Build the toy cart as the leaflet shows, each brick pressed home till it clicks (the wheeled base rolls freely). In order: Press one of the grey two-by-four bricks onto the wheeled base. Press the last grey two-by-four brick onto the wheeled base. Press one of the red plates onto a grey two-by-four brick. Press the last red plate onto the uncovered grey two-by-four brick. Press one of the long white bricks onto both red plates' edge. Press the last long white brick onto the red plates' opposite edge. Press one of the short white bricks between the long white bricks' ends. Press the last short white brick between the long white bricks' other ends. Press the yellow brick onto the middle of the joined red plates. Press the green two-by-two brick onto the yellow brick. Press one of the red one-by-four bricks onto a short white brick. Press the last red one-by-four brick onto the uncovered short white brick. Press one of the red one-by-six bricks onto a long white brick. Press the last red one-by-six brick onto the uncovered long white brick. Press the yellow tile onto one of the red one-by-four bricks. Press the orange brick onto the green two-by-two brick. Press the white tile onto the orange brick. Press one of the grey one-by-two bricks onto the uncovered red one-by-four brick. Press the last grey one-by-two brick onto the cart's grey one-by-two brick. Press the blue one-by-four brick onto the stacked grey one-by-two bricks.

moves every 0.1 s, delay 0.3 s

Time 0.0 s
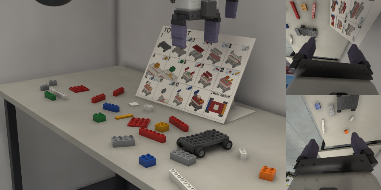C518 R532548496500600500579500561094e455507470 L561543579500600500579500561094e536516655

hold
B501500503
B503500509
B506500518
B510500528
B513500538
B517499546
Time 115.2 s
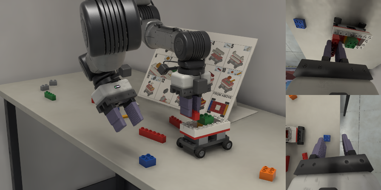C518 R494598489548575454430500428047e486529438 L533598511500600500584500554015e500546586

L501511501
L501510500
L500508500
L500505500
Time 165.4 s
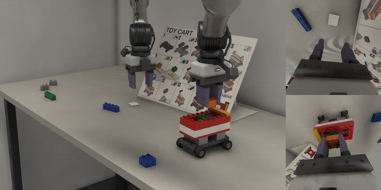C518 R545593518500600500416500445030e533503450 L498607607500600500591499541052e496514674

L500509500
R500500500
hold
hold
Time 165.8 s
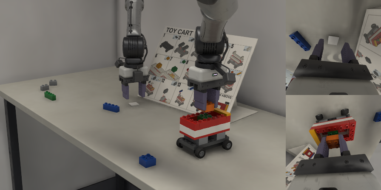C518 R544595519500600500417500445030e532505451 L493618614500600500591500541052e493516673

hold
R500503499 L500503500
R500507499 L499506500
R500508500 L499507500
R500507500 L500506500
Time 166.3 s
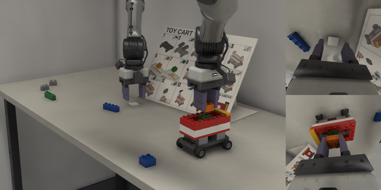C518 R544596519500600500417500445030e532505451 L493619614500600501591500541052e494517673

R500505500 L500506500
R500505500 L500506500
R500507500 L500505500
R499509500 L500504500
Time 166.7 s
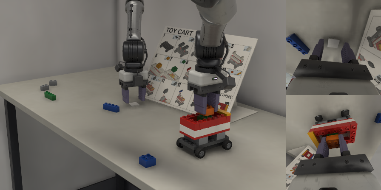C518 R544599519500600500416500445030e532507452 L493622614500600501591500541052e493518671

L499504500
R498506499 L499504501
R498504499 L499503501
R498501499
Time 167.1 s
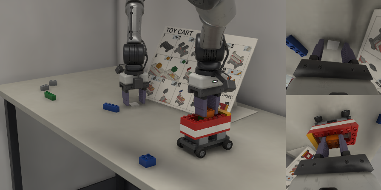C518 R545600519500600500417500445030e531507453 L494624614500600500591500541052e493519671

R499500499 L499501500
L500500500
hold
R500500500
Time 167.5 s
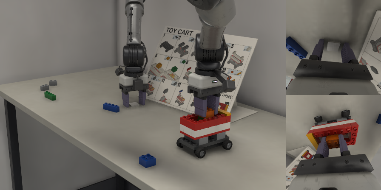C518 R544600518500600500417500445030e531507452 L493625614500600500591500541052e493520670

hold
hold
hold
R500500500500500500517 L500500500499500500460
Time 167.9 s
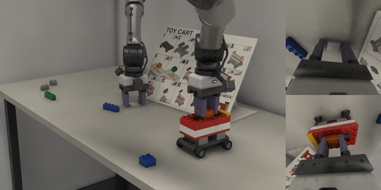C518 R544600519500600500417500445030e531507452 L493625614500600501591500541052e493520670

L500500500499500500460
L500500500500500500460
hold
hold
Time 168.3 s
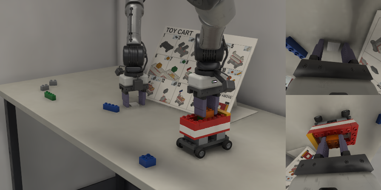C518 R544600519500600500417500445030e531507452 L493625614500600500591500541052e493520670

L500500500500500500460
L500500500500500500465
hold
hold
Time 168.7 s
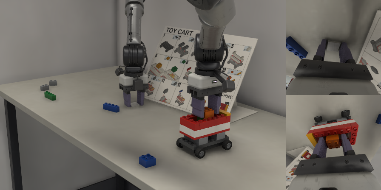C518 R544600519500600500417500445048e531507452 L493625614500600500591500541035e493520670

R500495500 L500492500
R500488500e505491497 L501482498500501500500
R499478495 L506468490500506500500
R498471489 L512457478500512500500
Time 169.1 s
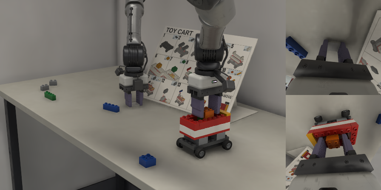C518 R544600519500600500417500445047e531507452 L493625614500600500591500541031e493520670

R496470478 L518456466500518500500
R494474471 L523461457500522500500
R492480465 L526466450500525500500
R491484462 L528471447500526500500
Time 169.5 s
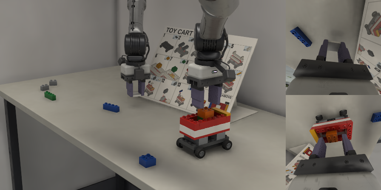C518 R544590515500600500417500445047e532499445 L497610608500600500596500529031e498516673

R491487461 L529476446500526500500
R492490461 L529479446500525500500
R492493461e481482471 L529481445500525500500e538520454
R491495460 L530483445500525500500
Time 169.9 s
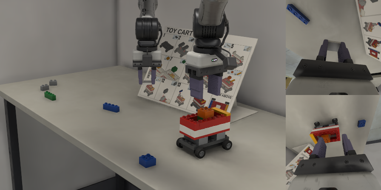C518 R540581500500600500417500445047e526491430 L508596586500600500600500492031e510524662

R491497460 L531486444500525500500
R490500460 L530488444500525500500
R492503465 L530491443500525500500
R494506472 L530493443500525500500
